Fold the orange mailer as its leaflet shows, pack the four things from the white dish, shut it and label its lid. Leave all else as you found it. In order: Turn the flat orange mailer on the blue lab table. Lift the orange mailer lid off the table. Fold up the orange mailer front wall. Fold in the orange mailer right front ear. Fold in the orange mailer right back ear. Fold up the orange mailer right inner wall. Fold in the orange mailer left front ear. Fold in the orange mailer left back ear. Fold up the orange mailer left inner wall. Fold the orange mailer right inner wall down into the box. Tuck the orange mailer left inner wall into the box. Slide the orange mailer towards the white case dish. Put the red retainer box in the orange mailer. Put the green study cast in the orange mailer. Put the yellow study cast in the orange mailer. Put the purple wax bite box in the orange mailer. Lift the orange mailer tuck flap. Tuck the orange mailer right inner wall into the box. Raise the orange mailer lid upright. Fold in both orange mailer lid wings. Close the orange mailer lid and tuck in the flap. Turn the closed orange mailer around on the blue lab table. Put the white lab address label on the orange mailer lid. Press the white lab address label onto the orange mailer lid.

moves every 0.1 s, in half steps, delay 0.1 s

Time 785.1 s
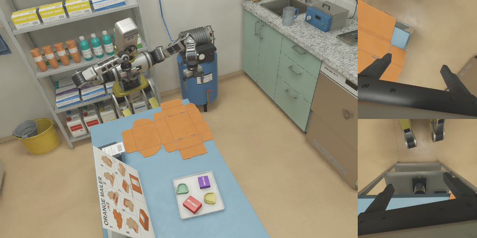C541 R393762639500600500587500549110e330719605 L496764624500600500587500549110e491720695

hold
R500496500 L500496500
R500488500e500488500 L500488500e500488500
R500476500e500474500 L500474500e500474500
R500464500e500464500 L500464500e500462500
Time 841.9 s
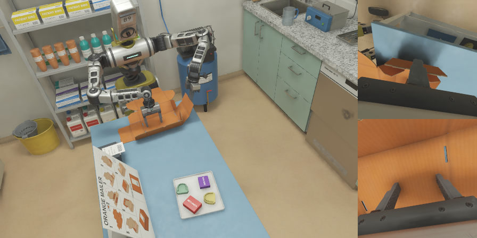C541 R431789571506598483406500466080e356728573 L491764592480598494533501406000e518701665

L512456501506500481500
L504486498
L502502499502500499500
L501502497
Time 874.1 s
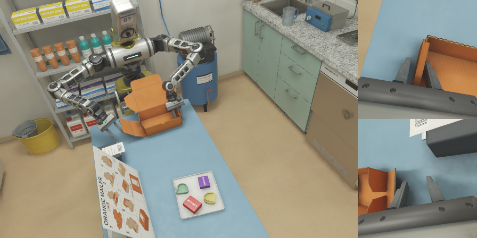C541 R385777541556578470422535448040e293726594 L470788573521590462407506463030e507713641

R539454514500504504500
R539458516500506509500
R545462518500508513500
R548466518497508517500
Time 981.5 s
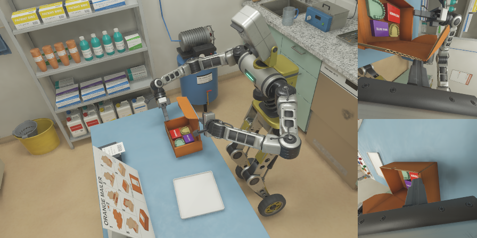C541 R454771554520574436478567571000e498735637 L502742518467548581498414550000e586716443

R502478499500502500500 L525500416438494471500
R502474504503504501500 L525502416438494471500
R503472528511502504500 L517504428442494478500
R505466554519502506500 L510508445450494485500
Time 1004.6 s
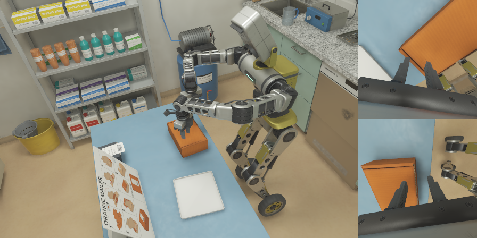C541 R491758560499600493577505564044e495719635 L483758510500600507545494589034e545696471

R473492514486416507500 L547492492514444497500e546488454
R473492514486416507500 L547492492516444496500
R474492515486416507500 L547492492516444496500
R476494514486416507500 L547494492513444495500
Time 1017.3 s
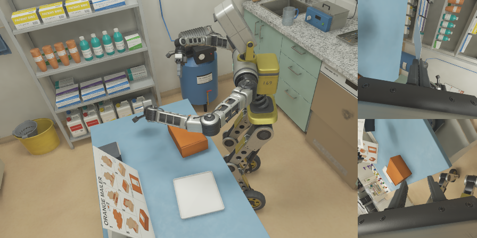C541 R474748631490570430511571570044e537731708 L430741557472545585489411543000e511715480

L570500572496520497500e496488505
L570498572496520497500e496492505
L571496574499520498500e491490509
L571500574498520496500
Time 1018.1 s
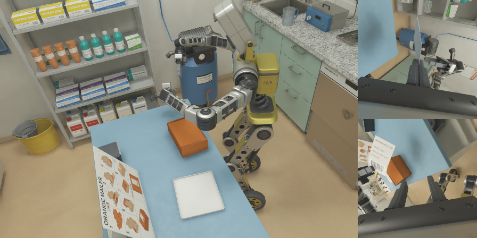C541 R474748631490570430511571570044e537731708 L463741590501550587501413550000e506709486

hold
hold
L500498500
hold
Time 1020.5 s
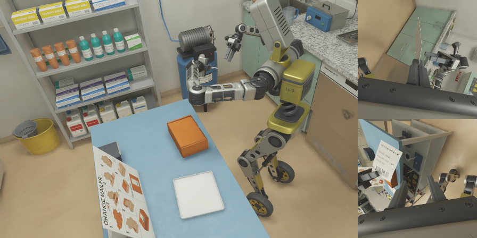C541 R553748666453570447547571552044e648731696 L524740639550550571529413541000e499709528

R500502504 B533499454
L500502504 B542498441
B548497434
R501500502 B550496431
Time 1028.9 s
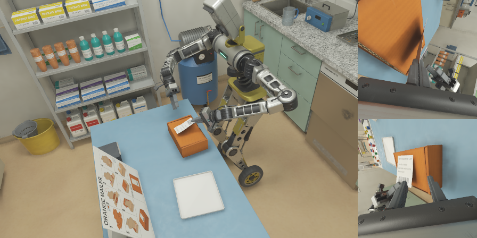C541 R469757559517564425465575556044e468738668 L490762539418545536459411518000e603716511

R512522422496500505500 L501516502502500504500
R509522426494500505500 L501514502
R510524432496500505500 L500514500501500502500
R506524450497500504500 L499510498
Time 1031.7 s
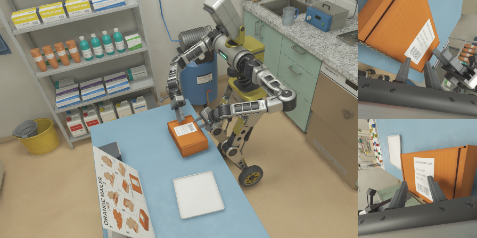C541 R477762546515561422461576552044e470740662 L492763534442573537447432551030e592714508

R532506562 L440506488459538463500e356466490
R523512540 L441512490459538463500e355458506
R512518519 L443520489459538463500e354466522
R504522507 L447526489460536464500
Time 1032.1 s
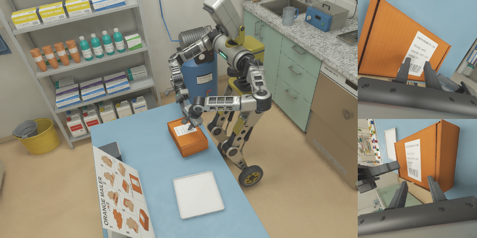C541 R482763557515561422461576552044e469742671 L481764532470592525451462578030e569709507

R501522502 L453528490463532467500
R500518500 L462526492469528473500
R500518500 L476524497481516485500
L493524499495506494500
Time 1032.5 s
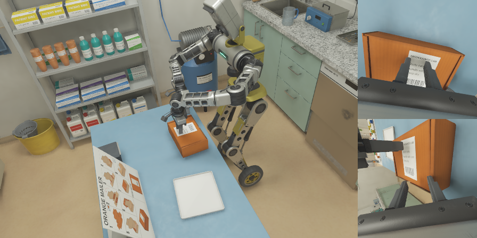C541 R483765558515560422461577551043e469744672 L470769529497600503467496594030e543705516

L518516504502500495500
L538508512503500492500
L550504515504500489500
L553504516505500488500
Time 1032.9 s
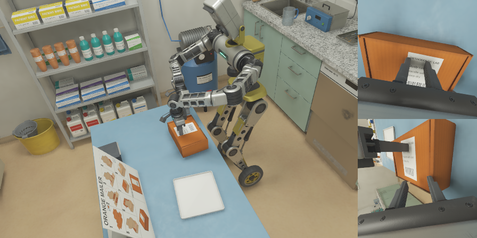C541 R483766558515560421461577551043e469744672 L473772531503600501470500595030e542706516

L551504517505500488500
L551504517505500488500
L549504518504500487500
L545504518503500487500
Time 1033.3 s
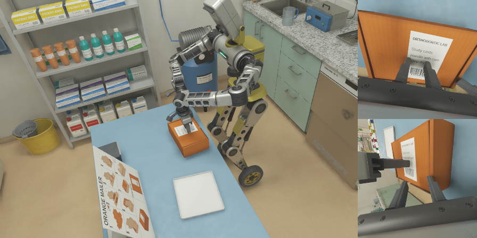C541 R483766558515560421461577551043e469744672 L484772534510599503470500595030e547706514

L529504521503500492500
L511504526e495496503
L493504526e484492508
L480504522501500502500
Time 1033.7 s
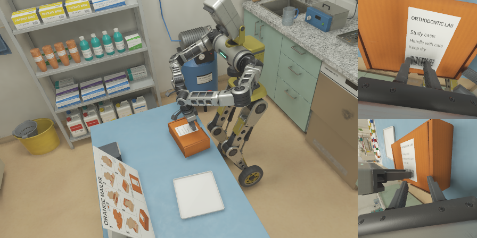C541 R483766558515560422461577551043e469744672 L490772538515599504470501595029e549706513

L463504507500500504500
L452504493498500510500
L445502485496500511500
L444502482497500513500
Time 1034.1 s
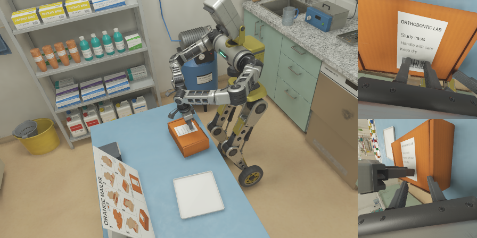C541 R483766558515560421461577551043e469744672 L485772540513599504470500595030e545705515

R500516500 L444504482497500513500
L446504482496500511500
L448504482496500511500
L451502482496500511500
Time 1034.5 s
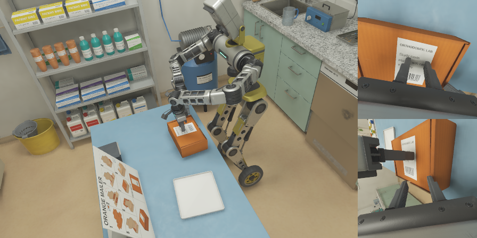C541 R483766557515560421461577551043e469744672 L474772537505600502469500595030e539706518

L467504488497500508500
hold
L496504497
hold
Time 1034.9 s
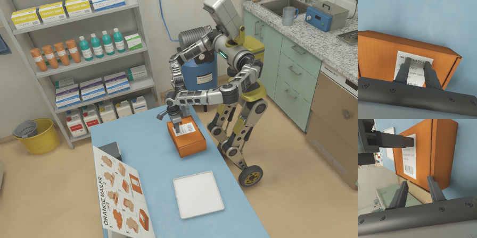C541 R482766557515560421461577551043e469744672 L467772535500600500470500595030e537706519

R501512502 L499500498
R501496502 L499482498
R502478504 L501462497
R501466511504502500500 L510450484
R501462520507502501500 L521452462503498501500
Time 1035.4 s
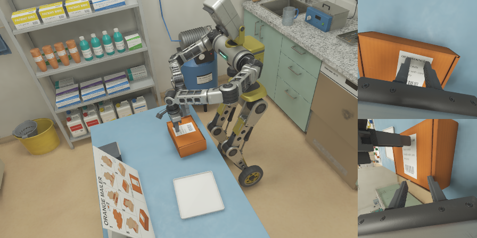C541 R483763558515561422461576552044e468742672 L467767534500600500470500595030e538704519

R500468531511502504500 L536462434505496502500
R499472543514502506500 L546466414
R499474547517504507500 L550468405505498502500e559490475
R500474549518504504500 L552468404505496502500
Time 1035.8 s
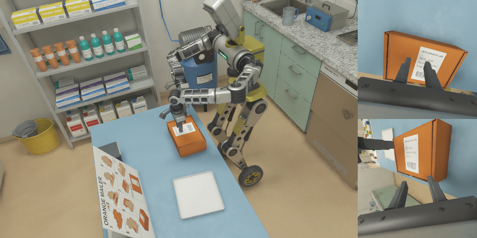C541 R483757564512567427460571558044e466737674 L474759522499600502468497595030e546703515

R500476549518504504500 L554468403505496502500
R500476549516504505500 L552468404504496500500
R500476549516504505500 L550468405503496501500
R500478545516502505500 L547470411503498501500
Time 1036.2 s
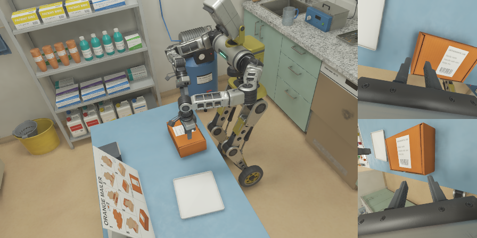C541 R483751576506577436460560569044e463728680 L486751498497600507465493593030e559702510

R499486530 L532482443503498501500
hold
hold
hold
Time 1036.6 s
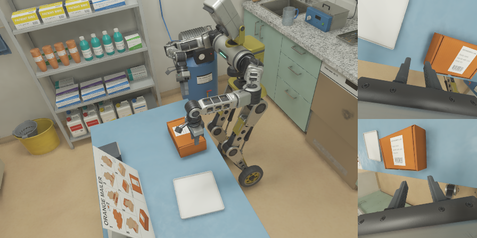C541 R483748582504581441459555573044e463725681 L492748488496600509464491593030e560702510

hold
L500500500
hold
hold
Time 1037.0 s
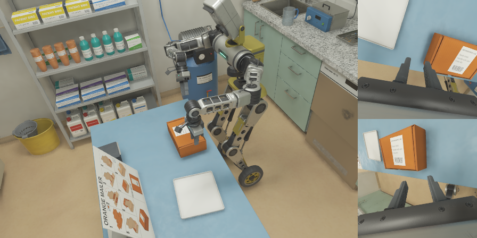C541 R483748581504581441459555573044e463725681 L492748488497600508464491593030e560701510

hold
hold
hold
hold
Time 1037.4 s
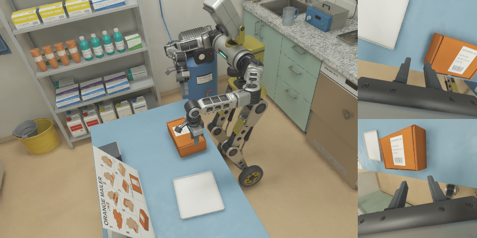C541 R483748581504581441459555573044e463725681 L492748488497600508464491593030e560701510

done
